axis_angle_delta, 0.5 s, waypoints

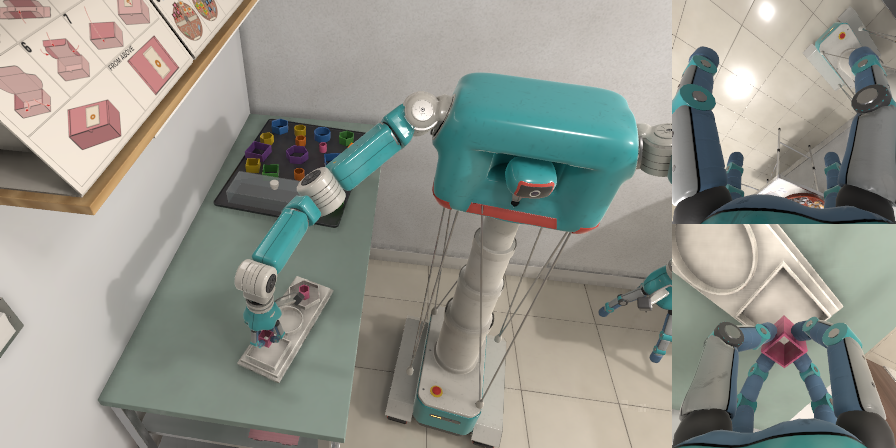R 537 -520 946, 0 0 -100, 99 -15 0, 23, tips 0 -18 123, 18 0 123, 0 19 123, -18 0 122. L 472 213 1224, 0 0 -100, 0 -100 0, 126, tips 0 73 123, 73 0 123, 0 -73 123, -73 0 123. Base. Camera 1096 -189 1929, -69 -20 -69, -28 96 1

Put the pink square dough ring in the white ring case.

right position: 0.2 0.0 -0.1; rotation: 0.17 0.80 0.58 0.1; gripper: 0.8; thumb: 0.0 1.1 -0.6; index: -1.4 0.1 -0.6; middle: -0.1 -1.6 -0.7; ring: 1.5 0.1 -0.7
left position: 0.2 0.0 -0.1; rotation: 0.05 1.00 -0.01 0.1
base: 0.0 0.0 -0.3
